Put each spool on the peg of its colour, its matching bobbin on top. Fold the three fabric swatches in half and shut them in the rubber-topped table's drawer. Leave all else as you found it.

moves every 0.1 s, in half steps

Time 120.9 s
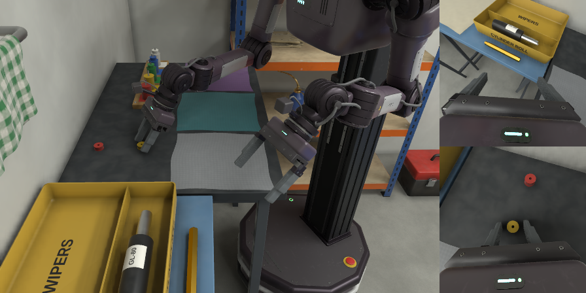C536 R444653464451584475454500589047e529614546 L516623393437571468455500589110e615610464

hold
R500498500500500500497
hold
R501498502500500500497
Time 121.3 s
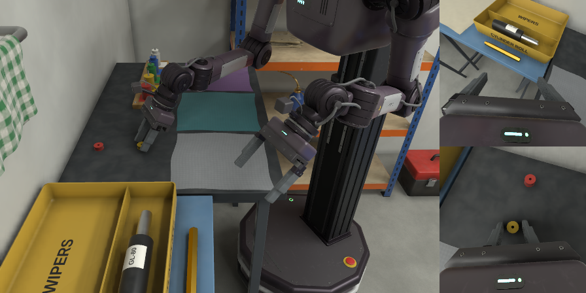C536 R443653464451584475454500589041e529614546 L516623393437571468455500589110e615610464

hold
R501498502500500500497
hold
R502500499500500500497
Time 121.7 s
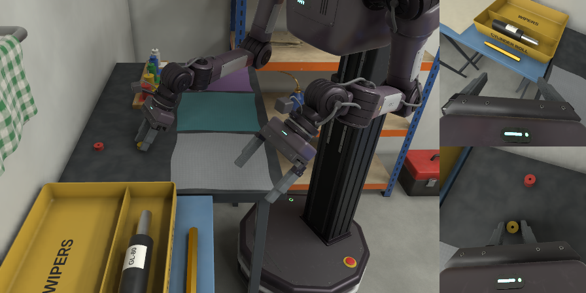C536 R443653464452584475454500589035e529614546 L516623393437571468455500589110e615610464

hold
R501498502500500500497
hold
R501498502500500500497
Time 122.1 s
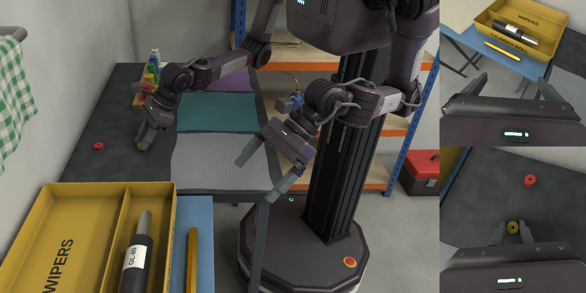C536 R443653464452584475454499589029e529614546 L516623393437571468455500589110e615610464

hold
R503498500500500500497
hold
hold
hold
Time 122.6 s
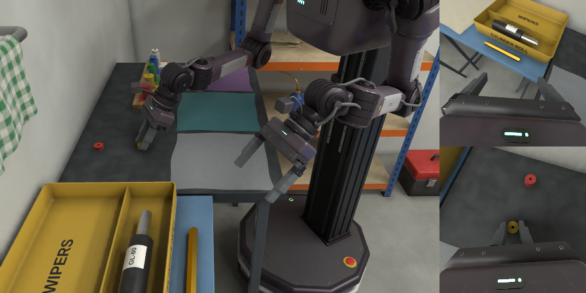C536 R444653464452584475454499589025e529614546 L516623393437571468455500589110e615610464

R498456507498500501500
R495418517498502501500
R491426540498506501500
R487454564500510500500
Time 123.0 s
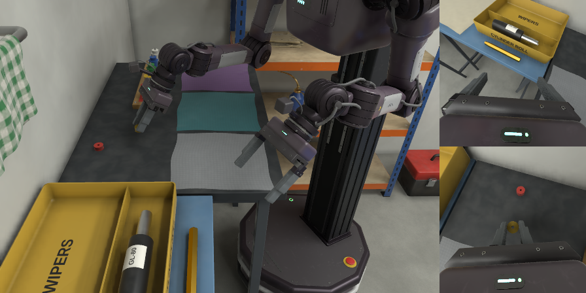C536 R442640470450584476457500590025e529614547 L516623393437571468455500589110e616610464

R483466575500512500500
R482468578500512500500
R484466576500512500500
R484466574500514500500
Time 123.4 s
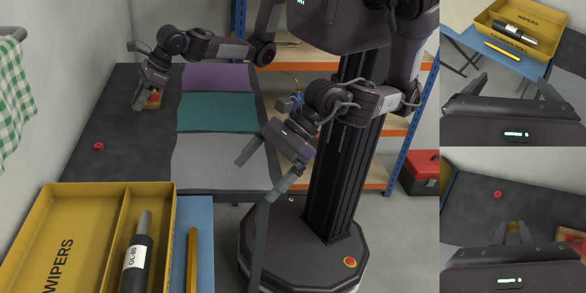C536 R438632487449584481465500594025e533614550 L516623393437571468455500589110e615610464

R483466575500514500500
R485468578500512500500
R490478584500514500500
R495488591500516500500
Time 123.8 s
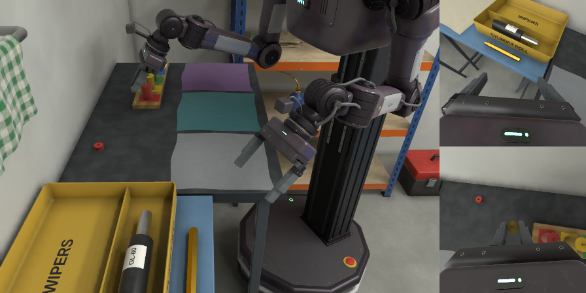C536 R435627505447584486475501597025e538615550 L515623393437571468455500589110e615610464

R496490592501516502500
R499492592502516499500
R499492592502514499500
R499492590500514500500
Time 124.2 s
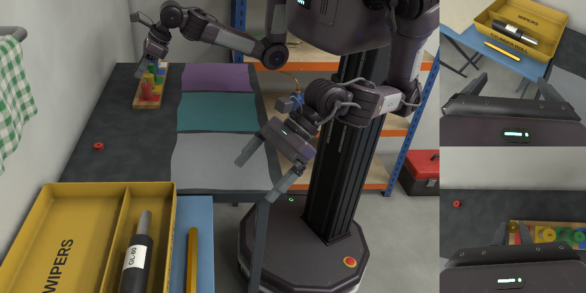C536 R434625525446584492486501599025e544616548 L516623393437571468455500589110e615610464

R507498583501514502500
R515504574501512502500
R520508571500510500500
R516508566500508500500
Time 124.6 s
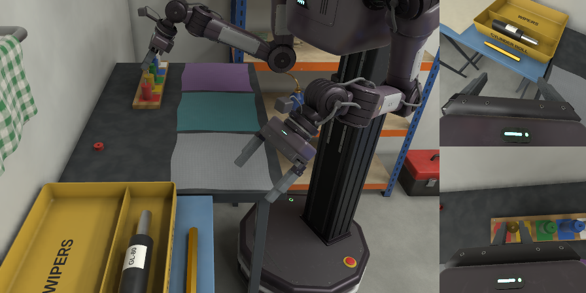C536 R437626542446584496495501600025e550615542 L516623393437571468455500589110e615610464

R507506551
R499504534
hold
R499498506
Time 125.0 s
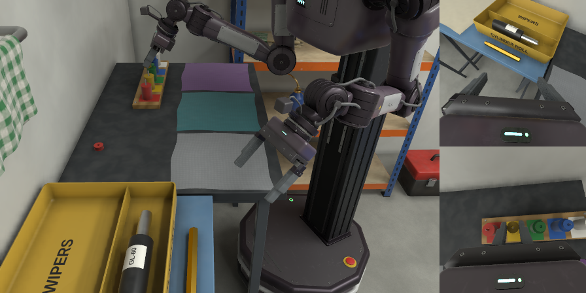C536 R436627547445584497496501600025e549615535 L515623393437571468455500589110e615610464

R501498502
hold
hold
hold
hold
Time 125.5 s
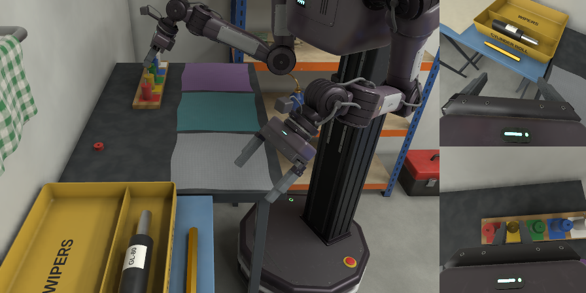C536 R436627548445584497496501600025e549615536 L516623393437571468455500589110e615610464

R503498498
hold
R503498500
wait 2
R503506500500502500500
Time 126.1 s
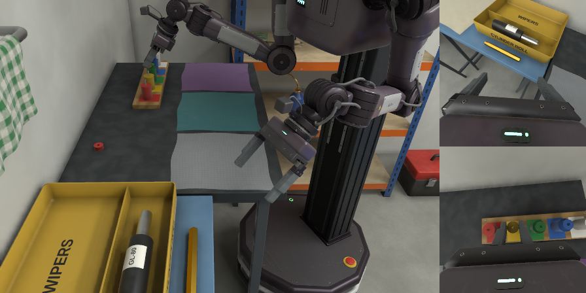C536 R436627547445584497496500600025e550615536 L516623393437571468455500589110e615610464

R503512500502502499500
R503512500
R500508500
R500506500
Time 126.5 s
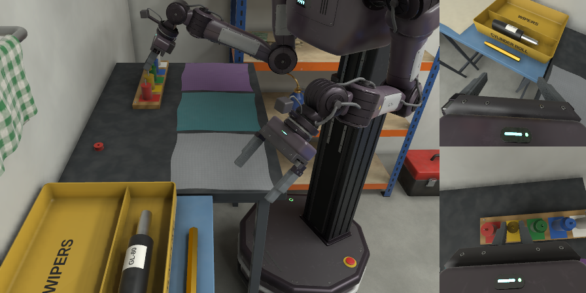C536 R436630547446584498497500600025e550615538 L516623393437571468455500589110e615610464

R503504500
R503506500
R503508500
R503510500
